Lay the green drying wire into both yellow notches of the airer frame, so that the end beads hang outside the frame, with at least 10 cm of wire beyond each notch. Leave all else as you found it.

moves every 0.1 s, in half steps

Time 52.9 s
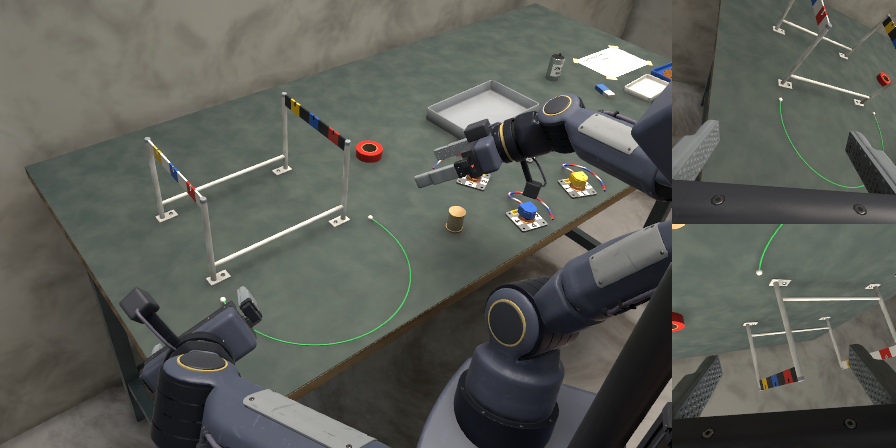C541 R545655465421556525460483410110e616604380 L465648372484554582581459542110e536597282

R498504502500500500486 L498502502
R498508500505492494500
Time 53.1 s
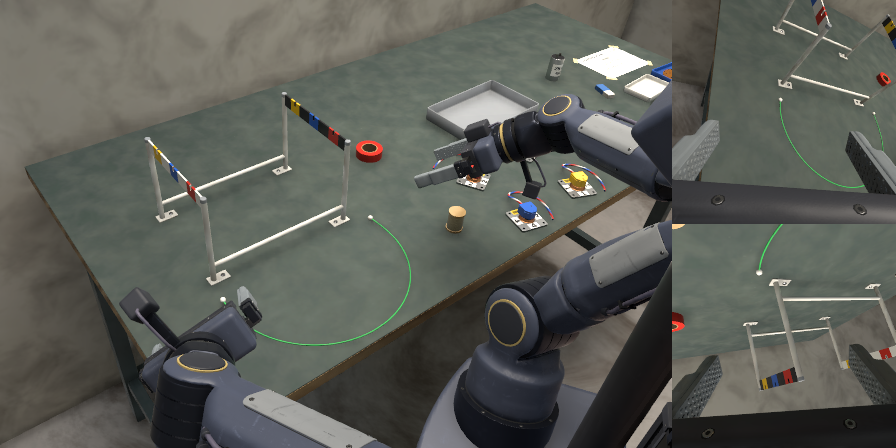C541 R545655465421556525460483410110e616604380 L465648372484554583581459542110e536597282

R496514496512480487472
R493524489521464478500 L500504504
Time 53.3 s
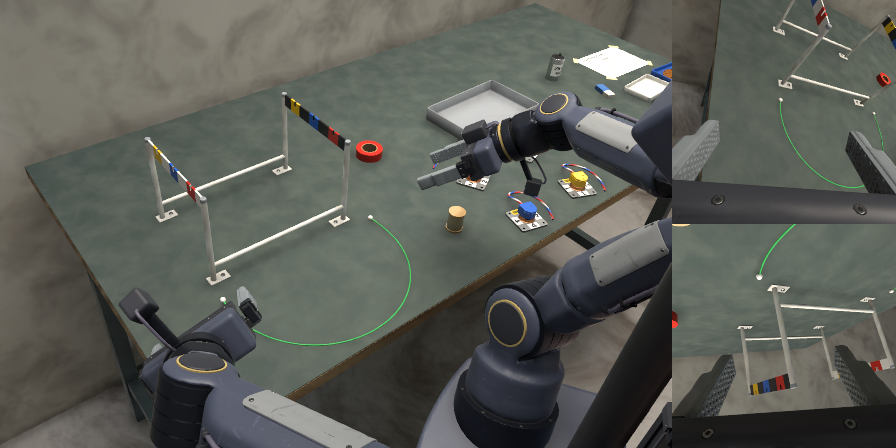C541 R544656464422560520468491406082e616604381 L465648372484554583581459542110e536597282

R492532485529452471482
R492534483534446468500
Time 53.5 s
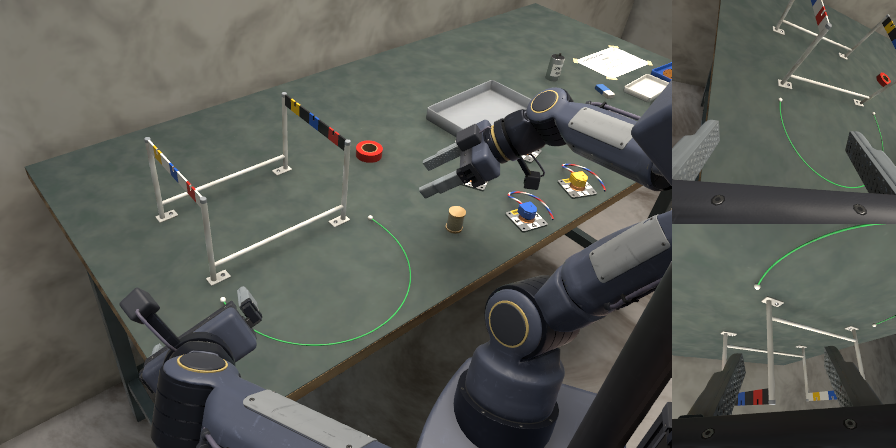C541 R544660462426566514487505401068e617603385 L465648372484554583581459542110e536597282

R492536481536442466500
R494536483534444466500
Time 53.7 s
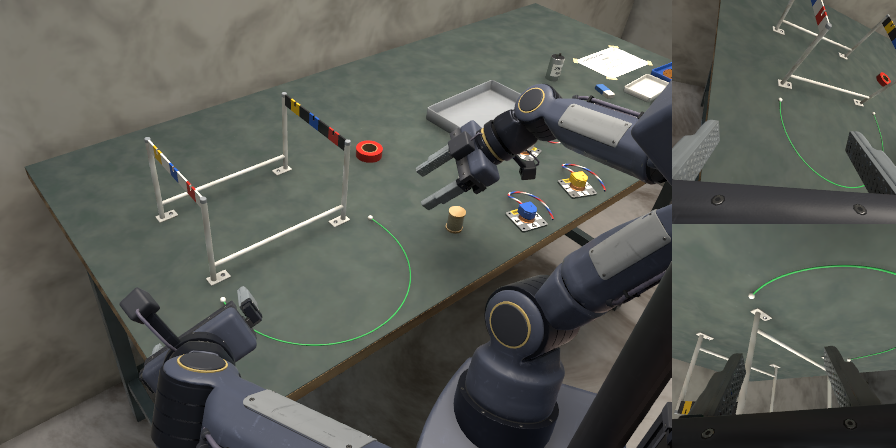C541 R543663460433574508510519402068e618603388 L465648372484554583581459542110e536597282

R494534485534444466500
R494534485534444466500
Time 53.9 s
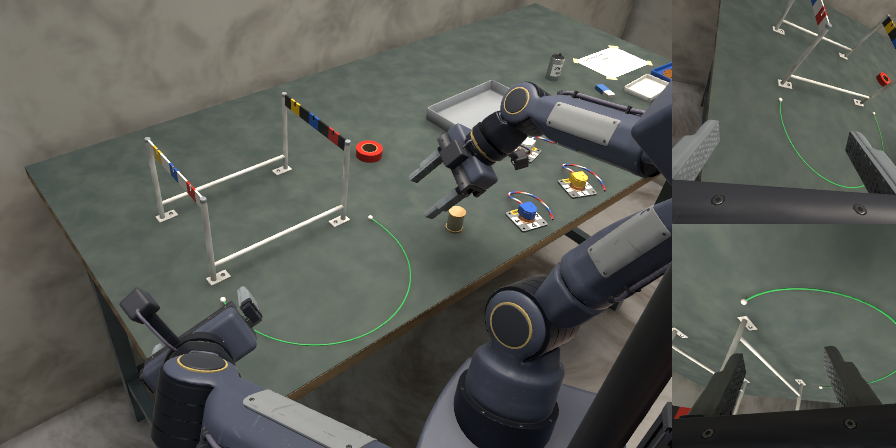C541 R542666458442581505532528410068e618602391 L465648372484554583581459542110e536597282

R494536485534444466500
R495534487534444466500
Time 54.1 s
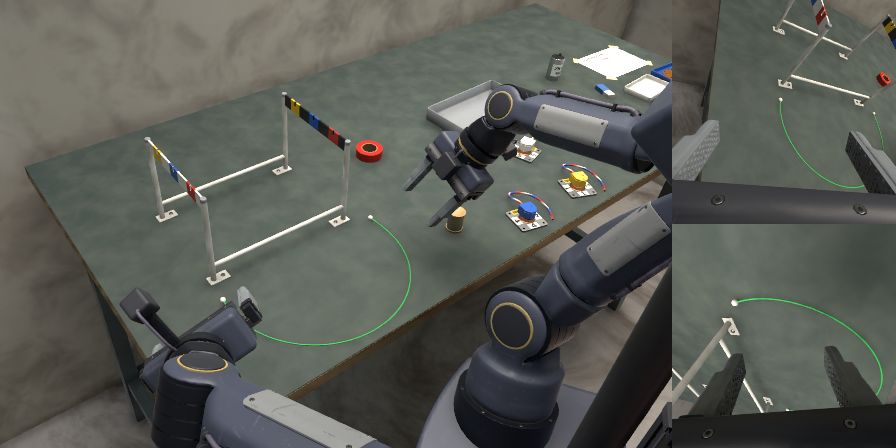C541 R542669456449586504549533419068e617601394 L465648372484554583581459542110e536597282

R495534487534444466500
R495534489536444466500
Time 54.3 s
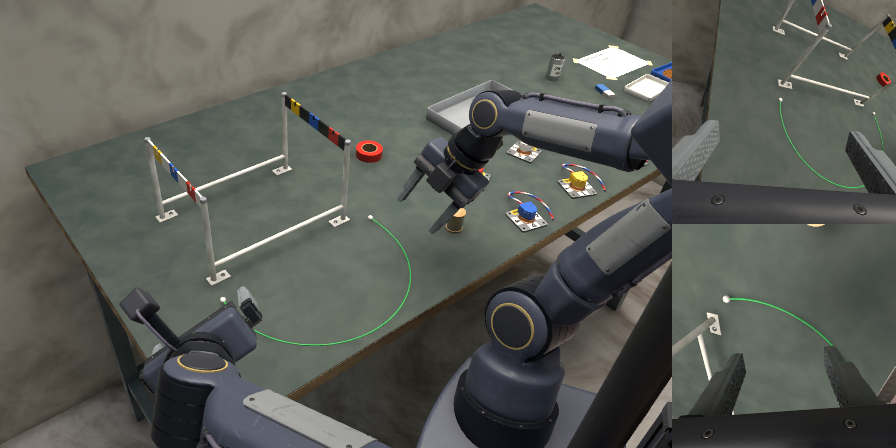C541 R542672455460591506569535436068e616601396 L465648372484554583581459542110e536597282

R495532489536444466500
R495530489534444466500
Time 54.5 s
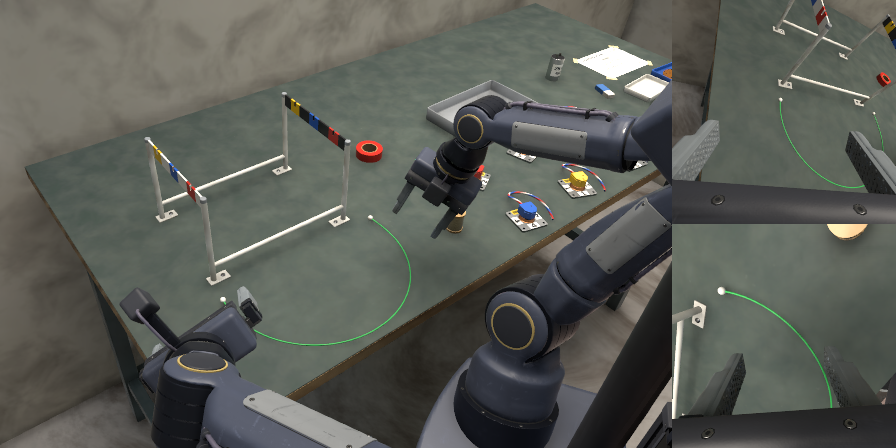C541 R541676453472595513587531462068e616600398 L465648372484554583581459542110e536597282

R495530491534444466500
R493532493534444466500
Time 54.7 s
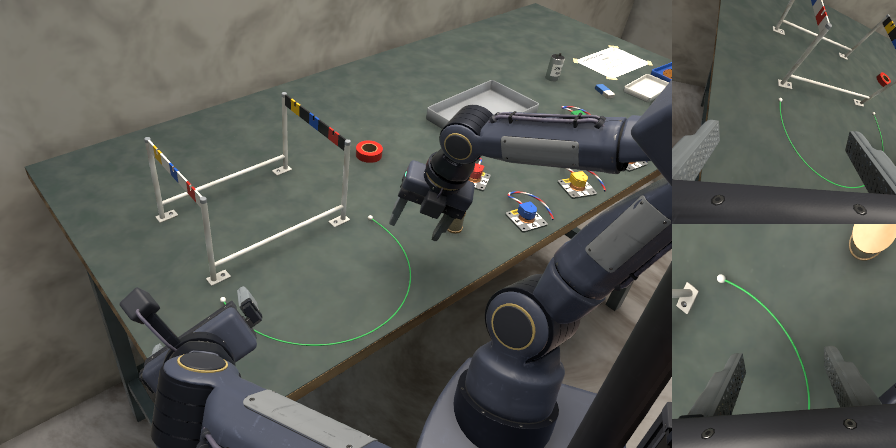C541 R541679452481596521597522486068e615600401 L465648372484554583581459542110e536597282

R493530493534444468500
R495524493529452471500
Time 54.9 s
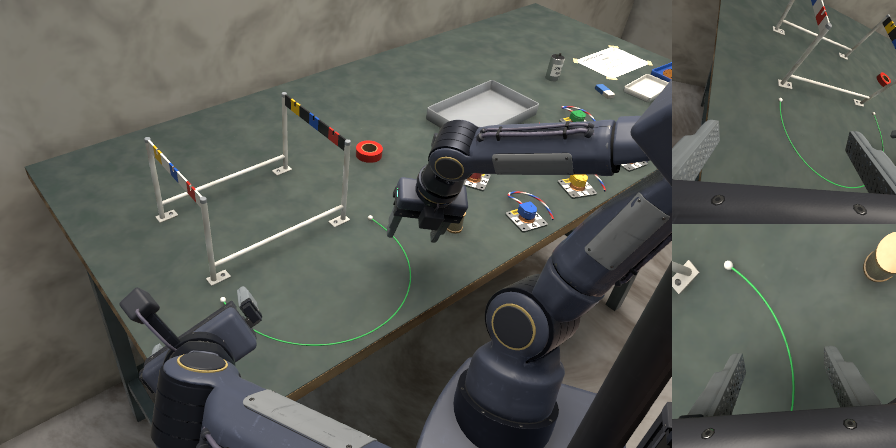C541 R540682451488595529599511508068e613599403 L465648372484554583581459542110e536597282

R494520495525460477500
R494514499516476486500
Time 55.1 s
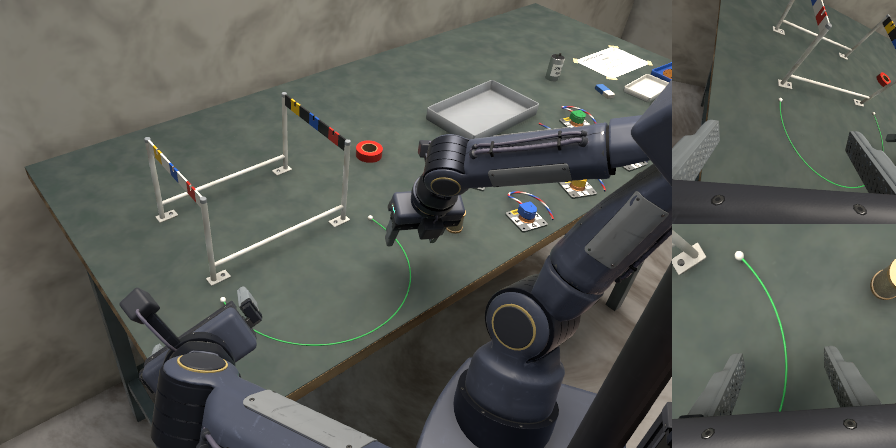C541 R540683451490593534598503519068e612598405 L465648372484554583581459542110e536597282

hold
R500504502500498498500
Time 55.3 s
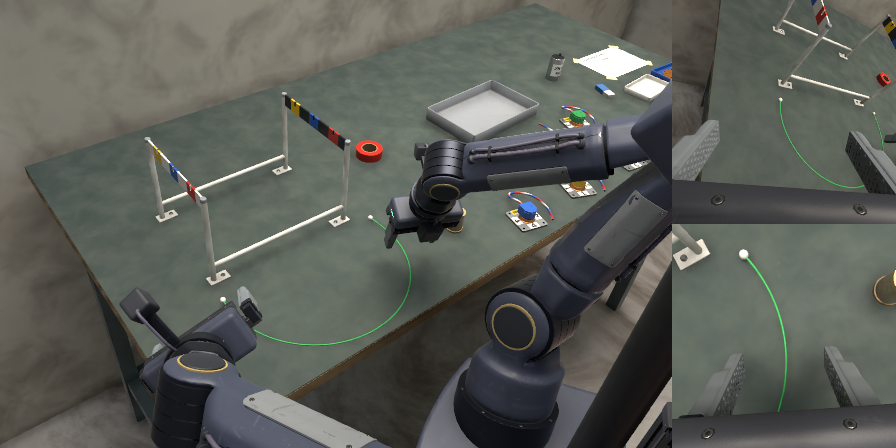C541 R539684450491593537597500523068e611598406 L465648372484554583581459542110e536597282

hold
R500504502498500500497
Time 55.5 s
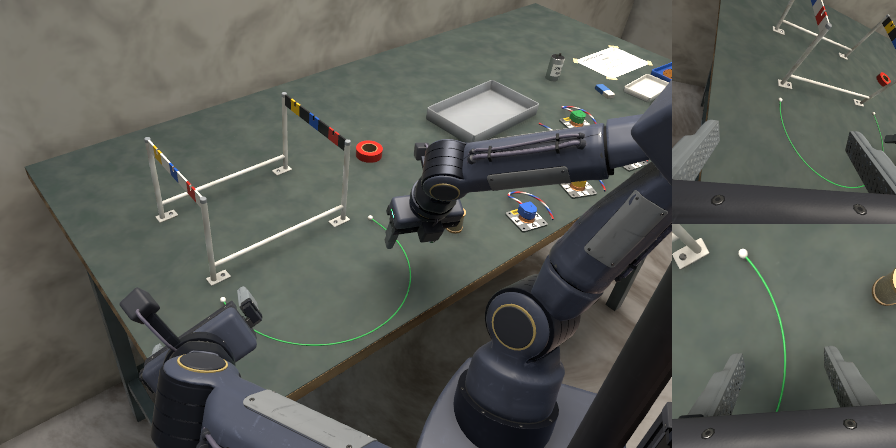C541 R539684450492593537597500523068e611598406 L465648372484554583581459542110e536597282

R497514506486502496500
R497528510465500492500
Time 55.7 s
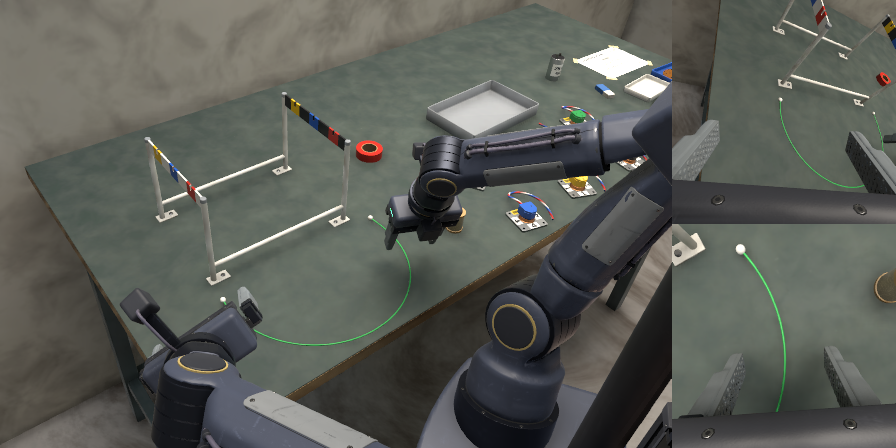C541 R539685451493595530597500523068e610598407 L465648372484554583581459542110e536597282

R496538514453500489500
R497542512453500489497
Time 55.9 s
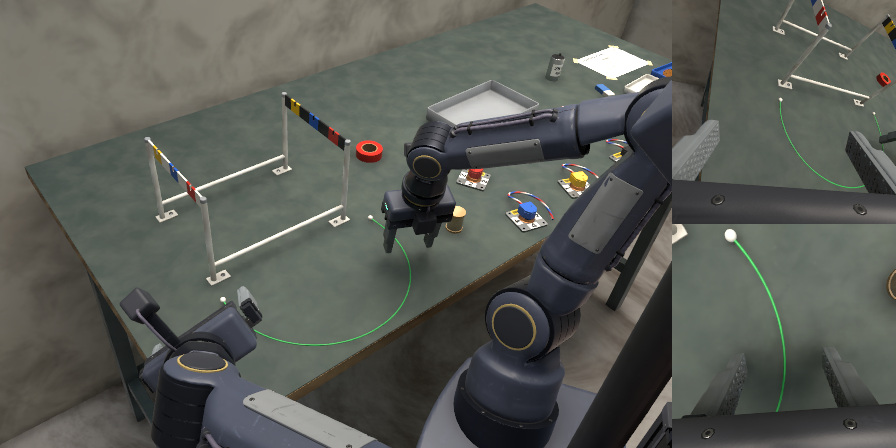C541 R539689452497599512597500523062e605597414 L465648372484554583581459542110e536597282

R497540508465500492500
R497536506482500496497
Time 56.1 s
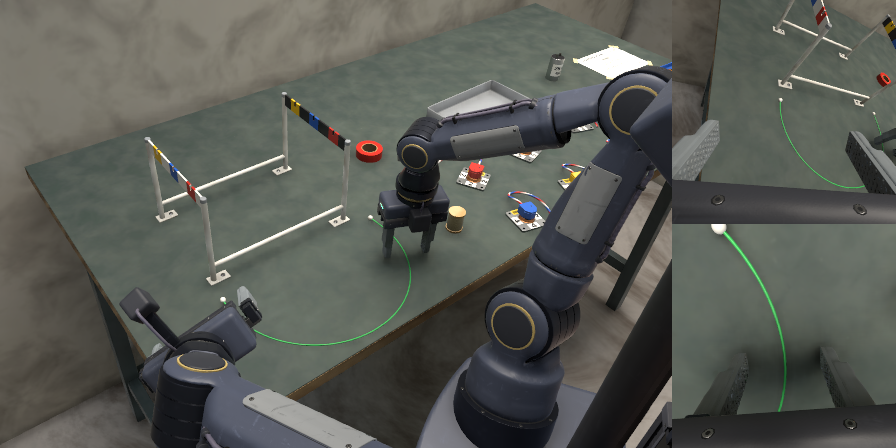C541 R539693453500600500597500523059e599596420 L465648372484554583581459542110e536597282

R500526504
R500514502500500500497
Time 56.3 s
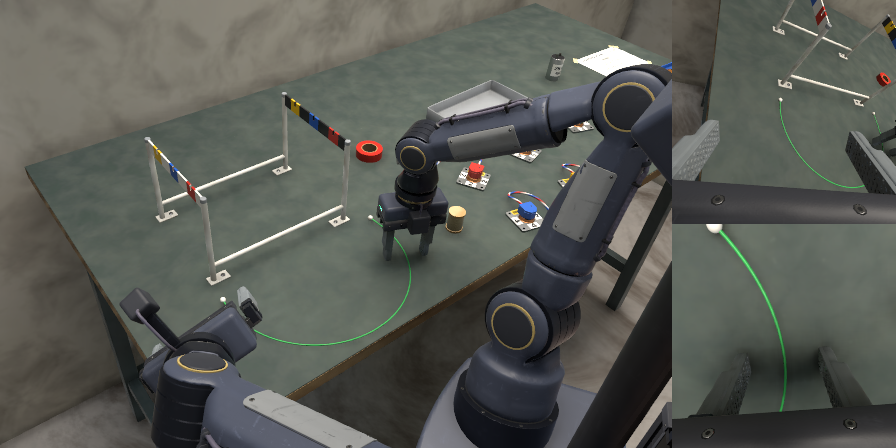C541 R539694453500600500597500523056e598596422 L465648372484554583581459542110e536597282

hold
R498512502500500500497
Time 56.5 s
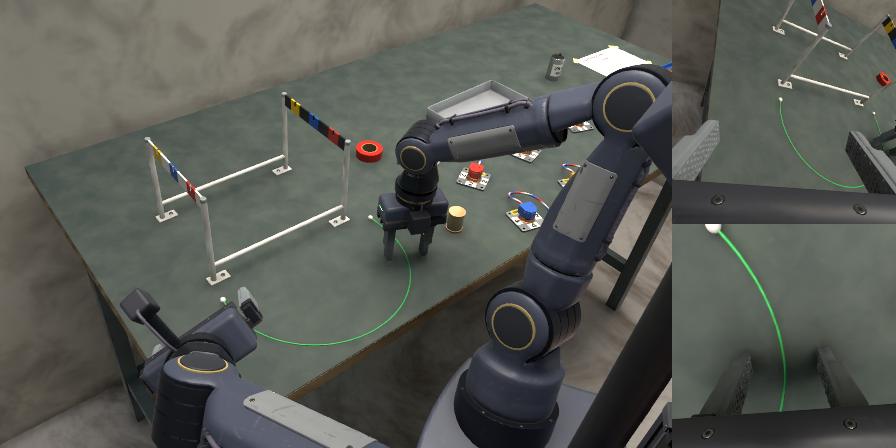C541 R539694453500600500597500523053e598596422 L465648372484554583581459542110e536597282

hold
R500512502500500500497
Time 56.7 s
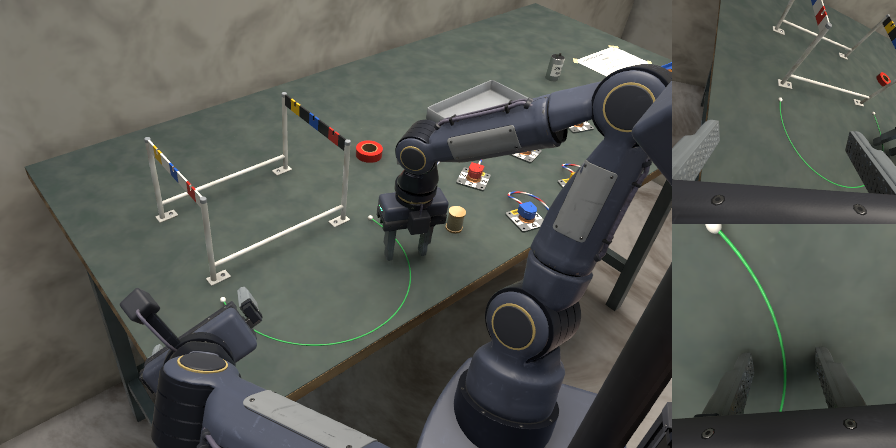C541 R539694453500600500597500523051e598596422 L465648372484554583581459542110e536597282

hold
R500512502500500500497
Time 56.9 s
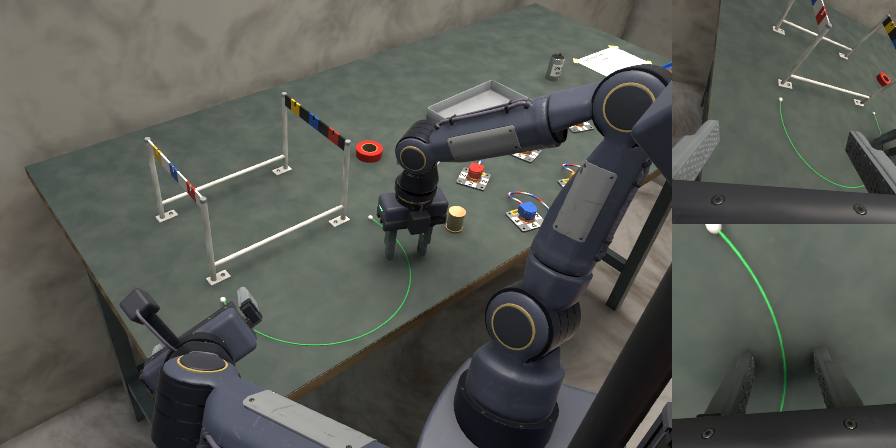C541 R539694453500600500597500523048e598596422 L465648372484554583581459542110e536597282

hold
R498512502500500500497
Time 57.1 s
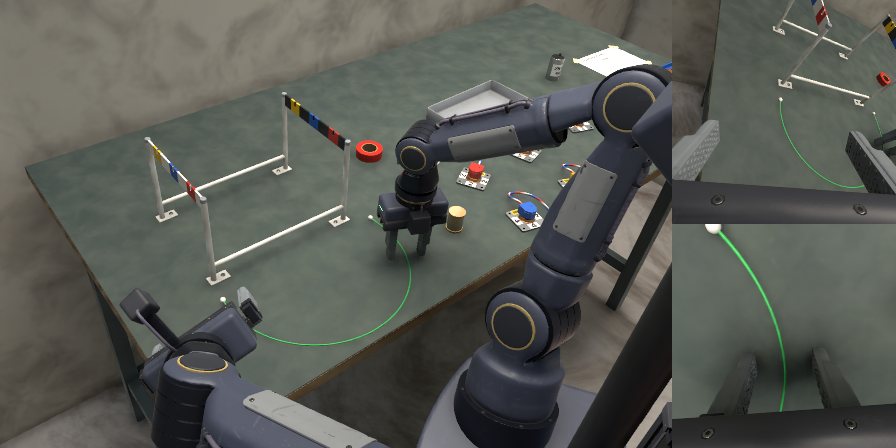C541 R539694453500600500597500523045e598596422 L465648372484554583581459542110e536597282

hold
R498512502500500500497
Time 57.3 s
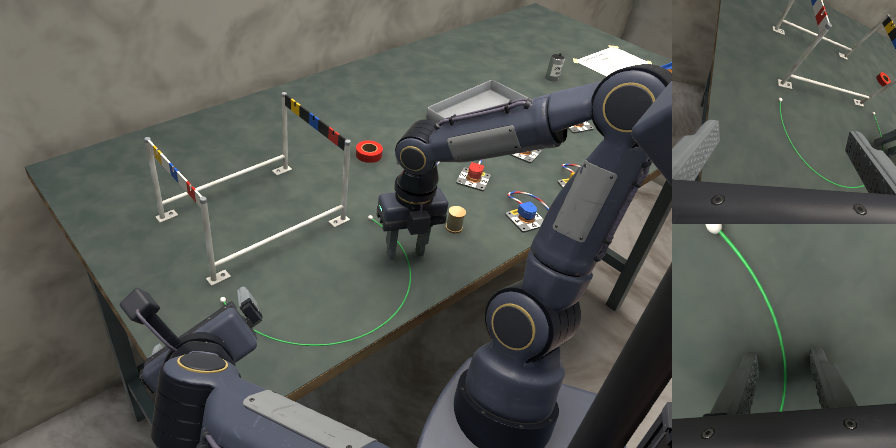C541 R539694453500600500597500523042e598596422 L465648372484554583581459542110e536597282

hold
R500512502500500500497
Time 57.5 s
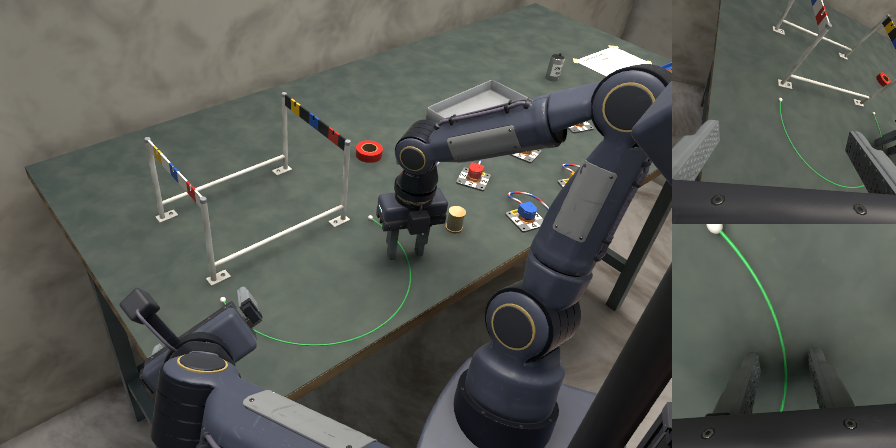C541 R539694453500600500597500523038e597596422 L465648372484554583581459542110e536597282

hold
R500512502500500500497
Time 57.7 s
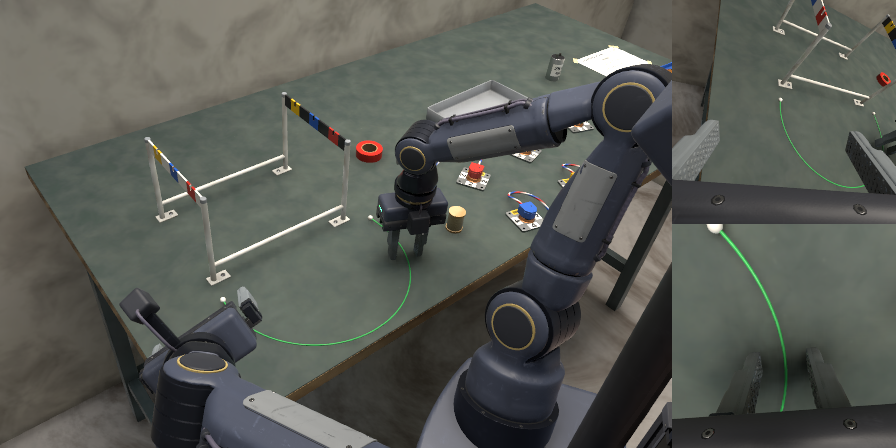C541 R539694453500600500597500523038e597596422 L465648372484554583581459542110e536597282

hold
R500512502500500500497
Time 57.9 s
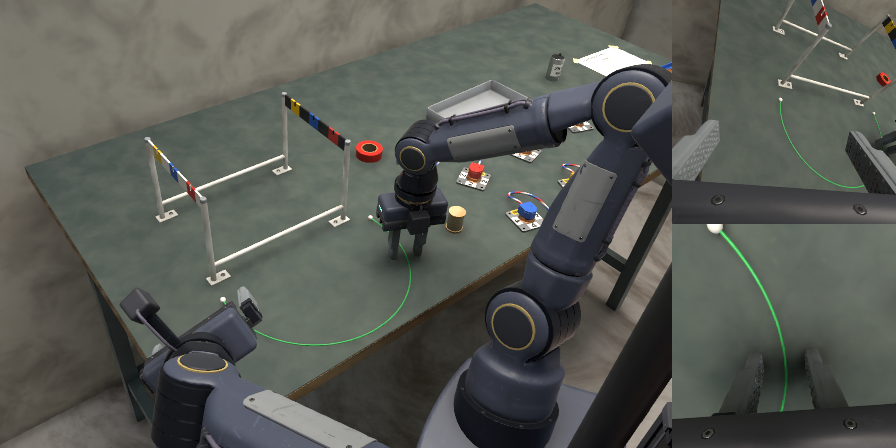C541 R539694453500600500597500523033e597596422 L465648372484554583581459542110e536597282

hold
R500512502500500500497
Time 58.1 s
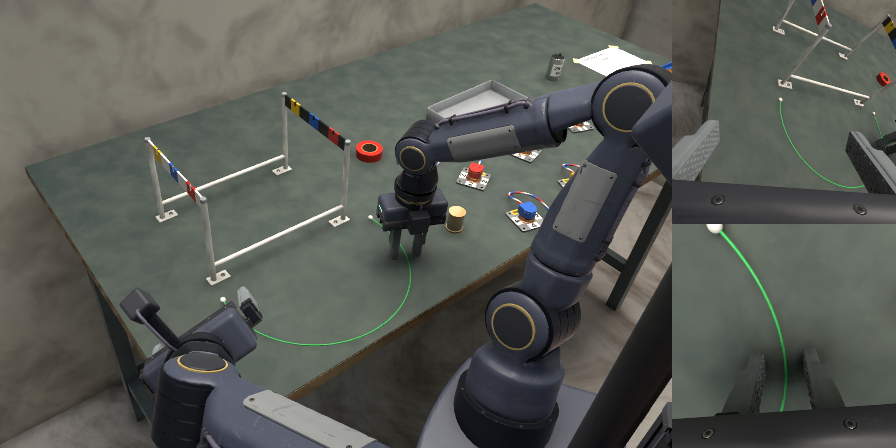C541 R539694453500600500597500523032e597596422 L465648372484554583581459542110e536597282

hold
R500512502500500500497
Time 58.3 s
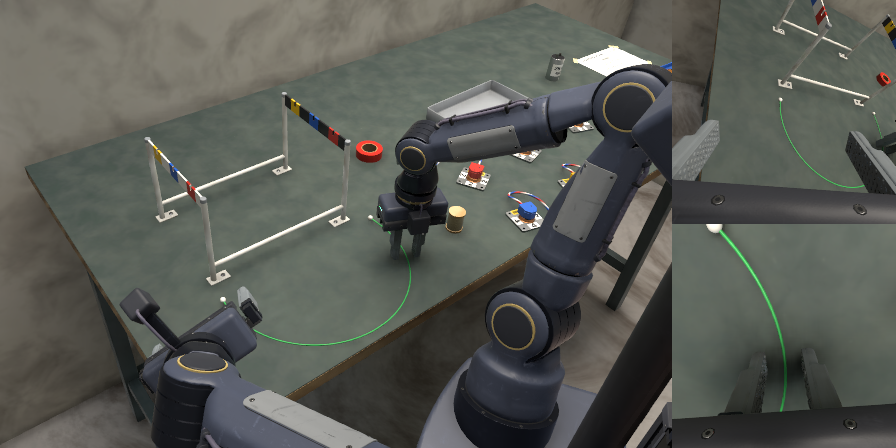C541 R539694453500600500597500523027e598596422 L465648372484554583581459542110e536597282

hold
R500512502500500500497
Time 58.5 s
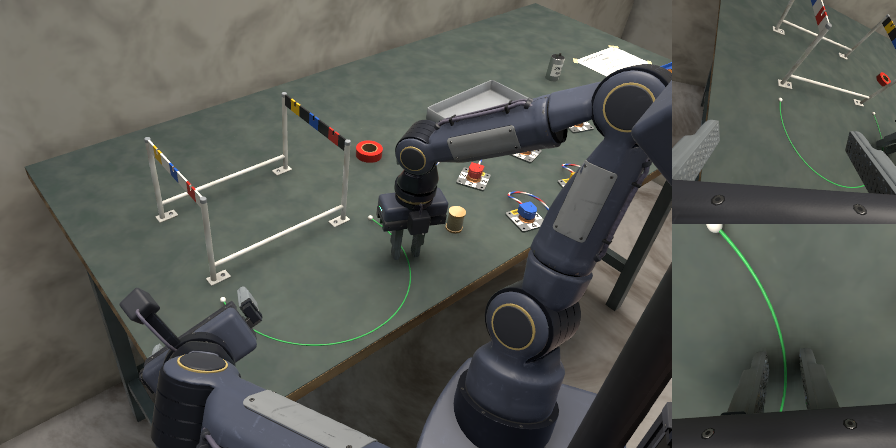C541 R539694453500600500597500523024e598596422 L465648372484554583581459542110e536597282

hold
R500512502500500500497
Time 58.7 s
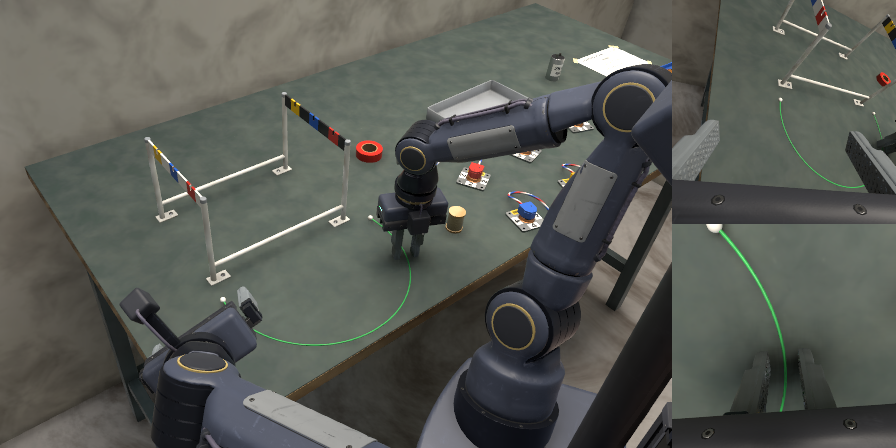C541 R539694452500600500597500523021e598596422 L465648372484554583581459542110e536597282

hold
R500512504500500500497
